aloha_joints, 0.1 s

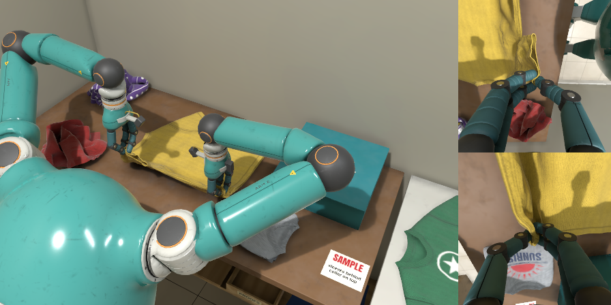R joints 140 77 -91 136 102 -79 88, 391 -150 47, 11 0 -99, 99 0 11, 0, tips 0 -9 146, 12 4 148, -12 5 147. L joints 145 71 -75 133 -56 89 -86, 327 116 135, -2 0 -100, -100 1 2, 0, tips 0 7 146, 12 -5 147, -12 -3 148. Torso joints 307. Base. Camera -275 -545 897, 64 35 -68, 48 -88 0
[2.522, 1.246, -1.310, 2.325, -0.973, 1.560, -1.507, 0.00, 0.000, 0.007, 0.146, 0.012, -0.005, 0.147, -0.012, -0.003, 0.148, 2.437, 1.336, -1.592, 2.382, 1.776, -1.370, 1.529, 0.00, 0.000, -0.009, 0.146, 0.012, 0.004, 0.148, -0.012, 0.005, 0.147, 0.307, 0.000, 0.000, 0.000]

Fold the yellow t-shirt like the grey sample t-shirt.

[2.510, 1.246, -1.304, 2.346, -0.944, 1.548, -1.491, 0.00, 0.000, -0.012, 0.137, 0.012, 0.010, 0.141, -0.012, 0.013, 0.140, 2.434, 1.344, -1.592, 2.397, 1.772, -1.369, 1.536, 0.00, 0.000, 0.010, 0.137, 0.012, -0.012, 0.140, -0.012, -0.009, 0.140, 0.307, 0.000, 0.000, 0.000]
